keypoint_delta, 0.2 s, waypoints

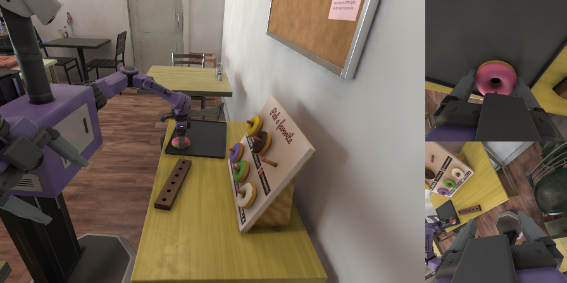R -238 286 321, 38 88 30, -24 40 -88, 94. L -123 632 1079, 0 100 0, 12 0 -99, 86. Camera 658, 3 50 87, 100 -5 0

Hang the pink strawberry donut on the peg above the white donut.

R500500500 L504460492499500505500500496
